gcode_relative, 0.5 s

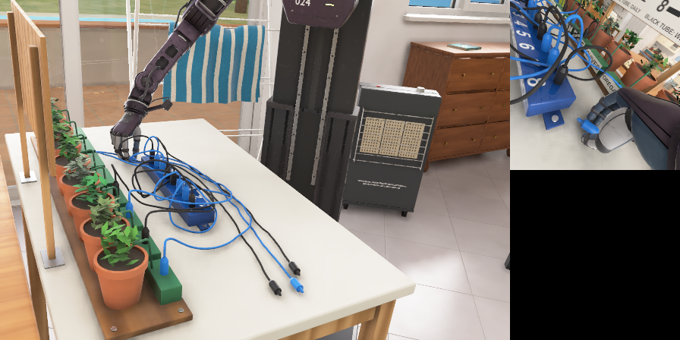R 205 -428 13, 8 11 -99, 98 -17 6, 19, tips 13 24 104, 20 55 105, 6 55 105, -8 34 56, -18 33 50. Base. Camera 1297 171 536, -89 -21 -40, -27 96 9

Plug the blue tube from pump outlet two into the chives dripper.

G91 G1 X0.2 Y0.0 Z-0.3 A0.0 B0.0 C0.0 S13.5
M100 (thumb) -0.2 4.7 -0.8
M100 (index) 0.0 -3.2 0.3
M100 (middle) -0.1 -2.8 -0.1
